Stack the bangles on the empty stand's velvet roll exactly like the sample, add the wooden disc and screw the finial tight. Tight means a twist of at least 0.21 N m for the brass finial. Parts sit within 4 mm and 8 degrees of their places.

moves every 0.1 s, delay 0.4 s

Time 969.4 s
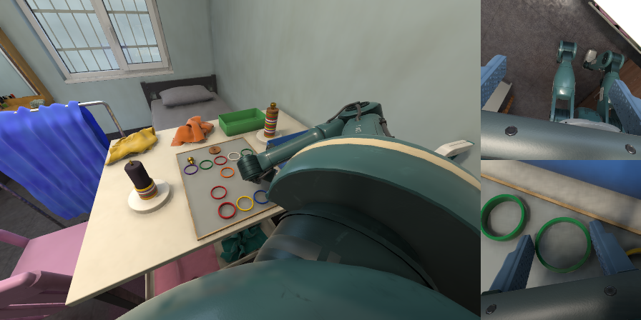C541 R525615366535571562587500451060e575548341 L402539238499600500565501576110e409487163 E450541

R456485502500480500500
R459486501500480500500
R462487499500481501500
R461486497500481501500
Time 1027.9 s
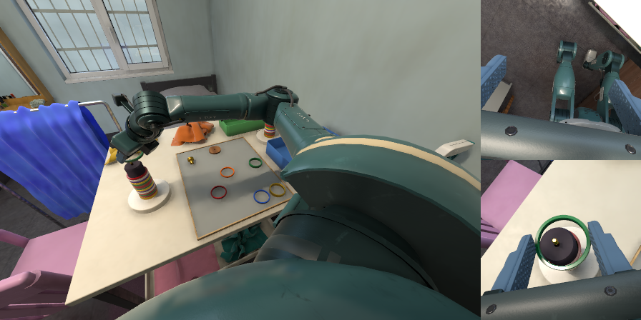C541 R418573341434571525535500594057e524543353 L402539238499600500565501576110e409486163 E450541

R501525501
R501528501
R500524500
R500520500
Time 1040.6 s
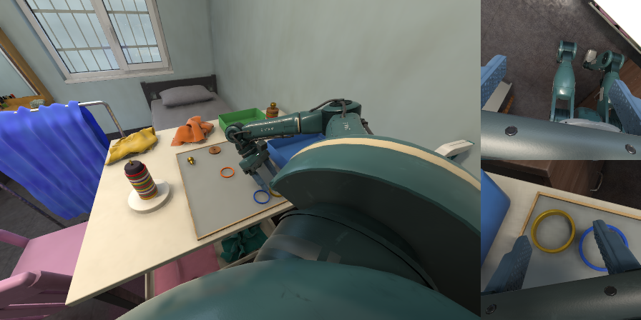C541 R529610345559570461444500417067e565548347 L402539238499600500565501576110e409486163 E450541

R505506498500496500500
R509513496500492500500
R509518496500492500500
R505518497500495500500
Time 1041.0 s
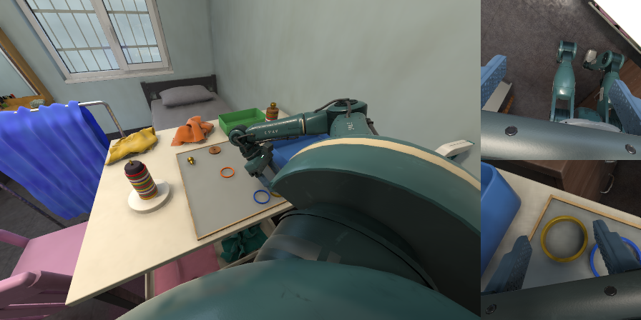C541 R532611346562570464450500413067e567548346 L402539238499600500565501576110e409486163 E450541

R502512499
hold
hold
R500500500500500500483
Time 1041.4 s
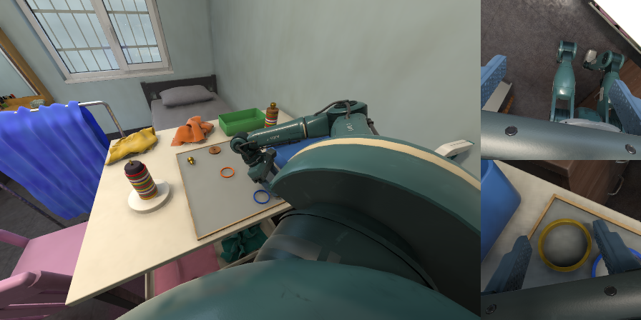C541 R535616344565570470458500409067e568548345 L402539238499600500565501576110e409486163 E450541

hold
hold
hold
hold
hold
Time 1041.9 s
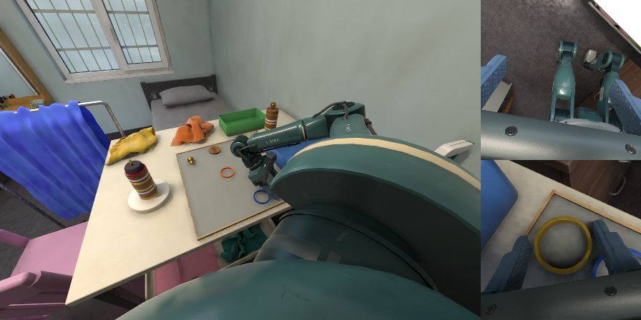C541 R536618344565570471459500409066e567549345 L402539238499600500565501576110e409486163 E450541

R498485499500501500500
R494471499500503501500
R486472498501510501500e498491502
R477482496500516500500
R472487496500519499500
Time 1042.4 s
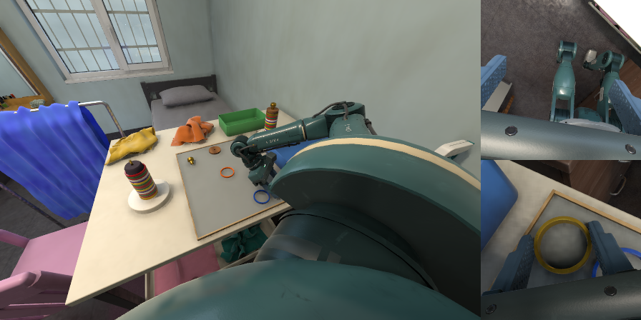C541 R536618344565570471459500409058e567549345 L402539238499600500565501576110e409486163 E450541

R472489496500520500500
R471489496500520500500
R471490496500520500500
R470489496500520500500
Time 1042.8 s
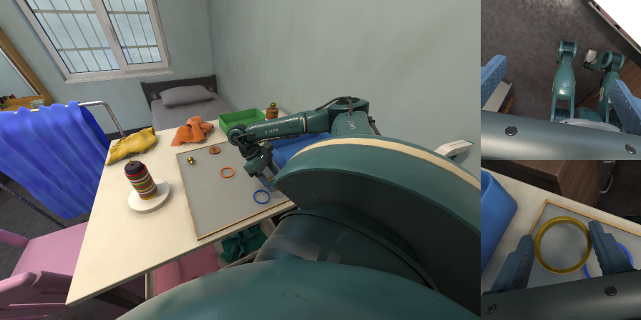C541 R531609344561571465450501413058e567546346 L402539238499600500565501576110e409486163 E450541

R470489496500520501500
R470489497500519501500
R471489497500519500500
R471490498500520500500
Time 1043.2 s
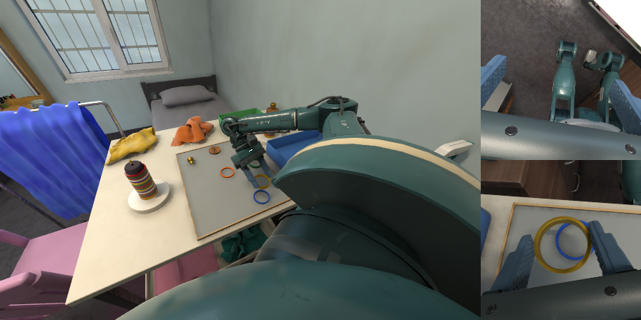C541 R518604341548571448425501434058e562547348 L402539238499600500565501576110e409487163 E450541

R470490497500520500500
R470489498500520501500
R470489498500519501500
R470489498500520500500
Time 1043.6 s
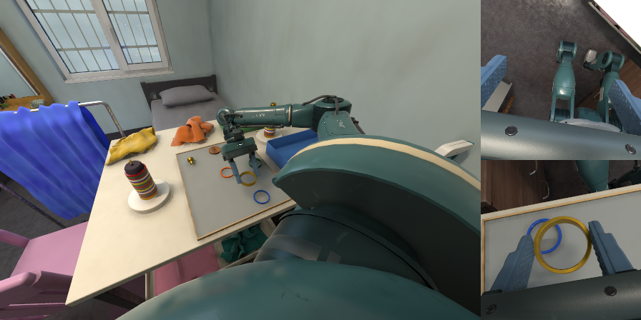C541 R505599340531571436410501457058e558547349 L402539238499600500565501576110e409487163 E450541

R470489498500520500500
R470489499500519501500e498496501
R470489499500519501500e499493501
R470489500500520500500e498495501
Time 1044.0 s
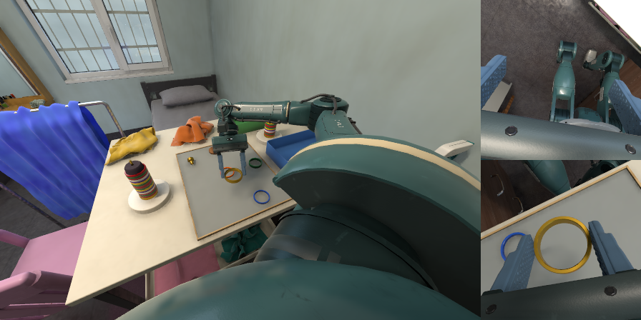C541 R493594339511571430401500485058e557547350 L402539238499600500565501576110e409487163 E450541

R470489500500520500500
R470489499500520501500
R470489500500520501500
R470489501500519500500
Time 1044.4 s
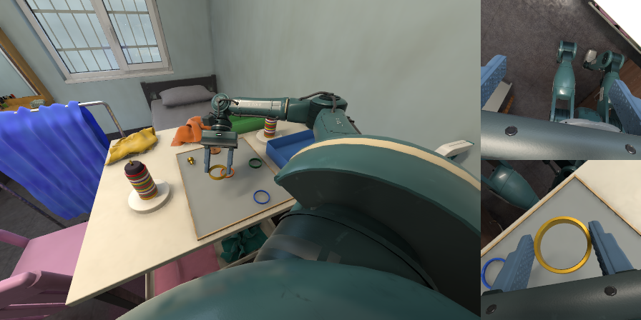C541 R480589338491571430401500514058e555546350 L402539238499600500565501576110e409487163 E450541

R470489501500519500500
R471489501500520501500
R471489501500520501500
R471489501501520500500
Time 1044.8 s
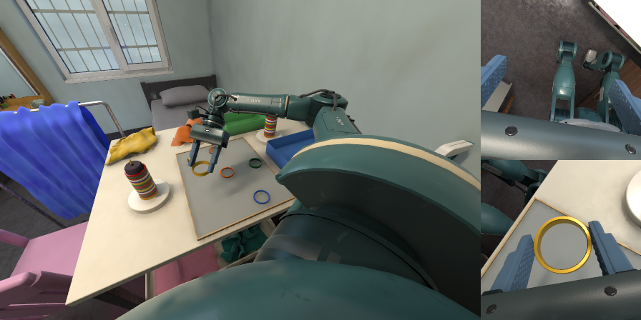C541 R469586338473571435408500539058e555545351 L402539238499600500565501576110e409486163 E450541

R471489501500519500500
R471489501500520500500
R471489502500520500500
R468490501500520501500
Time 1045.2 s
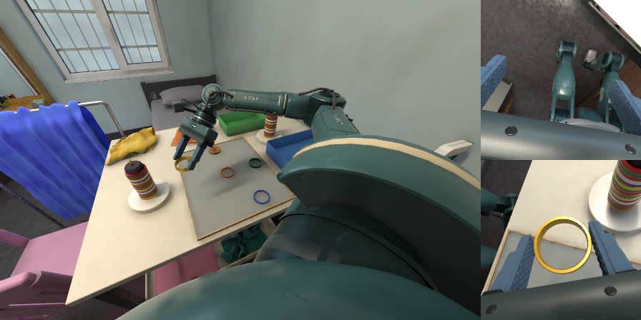C541 R454580339454571447425500566058e553544351 L402539238499600500565501576110e409487163 E450541

R465492501500520501500e480491504
R458495501500520500500e470490504
R453498500500519500500e463491504
R457501499500516500500e463494502
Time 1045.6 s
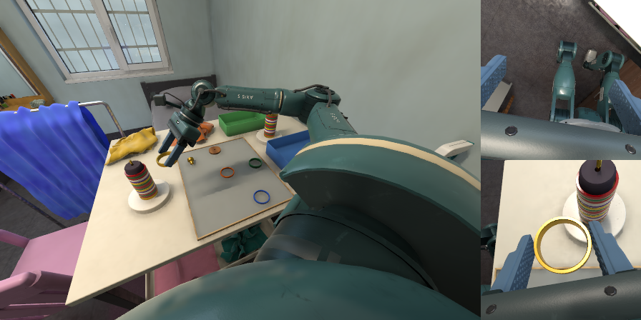C541 R444576339442571460444501583058e549542352 L402539238499600500565501576110e409487163 E450541

R466500500501512500500e469493500
R481501500501507500500
hold
hold
